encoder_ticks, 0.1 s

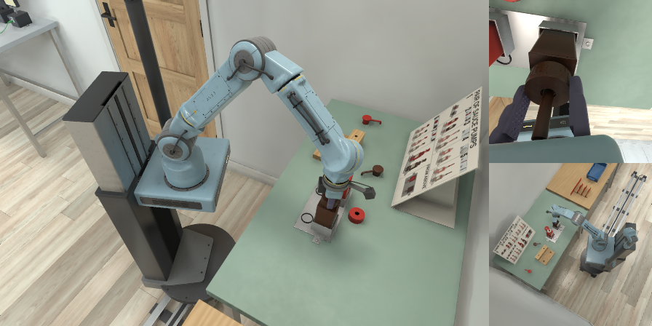R joints 0 36 -28 96 3 63 128, 558 -173 153, 0 0 -100, -1 -100 0, 48. Torso joints 570. Base. Camera 434 -776 925, -14 68 -72, 99 15 -4
2048,2454,1725,3145,2086,2759,3502,48,570,0,0,2048

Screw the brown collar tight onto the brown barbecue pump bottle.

2035,2460,1706,3149,2103,2757,3551,38,570,0,0,2048
